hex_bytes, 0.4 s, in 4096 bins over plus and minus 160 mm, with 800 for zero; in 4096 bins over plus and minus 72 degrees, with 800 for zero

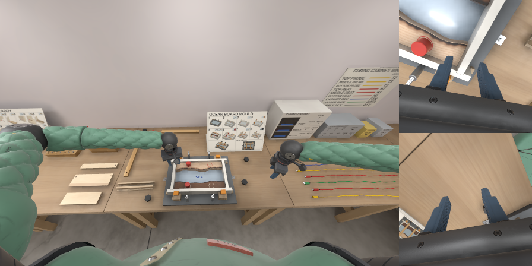R 410 691 359, 0 100 0, -36 0 -93, 51. L -154 714 432, 0 100 0, -97 0 -24, 41. Base. Head 0 46. Camera 832, 0 72 69, 100 0 0

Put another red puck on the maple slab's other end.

8008008008008008008882C8A0B8657FF8006FC992800800800800800
